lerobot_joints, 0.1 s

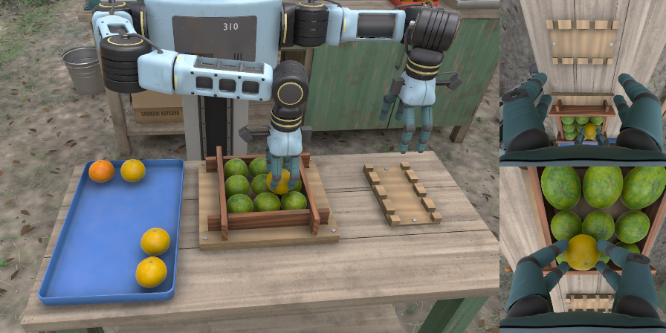R joints 97 -8 -94 74 -82 88 81, 412 128 113, 0 0 -100, -100 -1 0, 38, tips 19 -27 131, 19 27 131, -19 28 131, -19 -29 131. L joints 98 86 -78 115 -81 108 31, 379 389 200, 0 0 -100, 100 1 0, 100, tips 19 58 131, 19 -58 131, -19 -58 131, -19 58 131. Torso joints 643. Base. Camera 1055 -17 692, -76 9 -65, 10 99 3
{"right_j1.pos": 97.3, "right_j2.pos": -8.0, "right_j3.pos": -93.6, "right_j4.pos": 73.6, "right_j5.pos": -81.8, "right_j6.pos": 87.5, "right_j7.pos": 80.9, "right_grip.pos": 34, "right_thumb_x.pos": 19.0, "right_thumb_y.pos": -27.2, "right_thumb_z.pos": 130.5, "right_index_x.pos": 18.6, "right_index_y.pos": 26.9, "right_index_z.pos": 130.8, "right_middle_x.pos": -18.6, "right_middle_y.pos": 27.9, "right_middle_z.pos": 131.2, "right_ring_x.pos": -18.6, "right_ring_y.pos": -28.6, "right_ring_z.pos": 130.8, "left_j1.pos": 98.4, "left_j2.pos": 86.1, "left_j3.pos": -78.1, "left_j4.pos": 115.0, "left_j5.pos": -80.7, "left_j6.pos": 108.1, "left_j7.pos": 30.7, "left_grip.pos": 89, "left_thumb_x.pos": 18.6, "left_thumb_y.pos": 57.7, "left_thumb_z.pos": 131.2, "left_index_x.pos": 18.6, "left_index_y.pos": -58.0, "left_index_z.pos": 131.0, "left_middle_x.pos": -18.6, "left_middle_y.pos": -58.0, "left_middle_z.pos": 131.1, "left_ring_x.pos": -18.6, "left_ring_y.pos": 57.9, "left_ring_z.pos": 131.0, "t1.pos": 643.2, "forward.pos": 0.0, "left.pos": 0.0, "turn_left.pos": 0.0}

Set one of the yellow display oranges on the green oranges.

{"right_j1.pos": 99.0, "right_j2.pos": -6.8, "right_j3.pos": -92.0, "right_j4.pos": 74.4, "right_j5.pos": -80.6, "right_j6.pos": 89.4, "right_j7.pos": 80.6, "right_grip.pos": 44, "right_thumb_x.pos": 19.0, "right_thumb_y.pos": -34.2, "right_thumb_z.pos": 130.5, "right_index_x.pos": 18.6, "right_index_y.pos": 34.3, "right_index_z.pos": 130.8, "right_middle_x.pos": -18.6, "right_middle_y.pos": 34.8, "right_middle_z.pos": 131.2, "right_ring_x.pos": -18.6, "right_ring_y.pos": -35.5, "right_ring_z.pos": 130.8, "left_j1.pos": 98.4, "left_j2.pos": 86.1, "left_j3.pos": -78.1, "left_j4.pos": 115.0, "left_j5.pos": -80.7, "left_j6.pos": 108.1, "left_j7.pos": 30.7, "left_grip.pos": 89, "left_thumb_x.pos": 18.6, "left_thumb_y.pos": 57.2, "left_thumb_z.pos": 130.9, "left_index_x.pos": 18.6, "left_index_y.pos": -57.8, "left_index_z.pos": 131.4, "left_middle_x.pos": -18.6, "left_middle_y.pos": -58.3, "left_middle_z.pos": 131.0, "left_ring_x.pos": -18.6, "left_ring_y.pos": 57.5, "left_ring_z.pos": 131.2, "t1.pos": 643.3, "forward.pos": 0.0, "left.pos": 0.1, "turn_left.pos": 0.0}
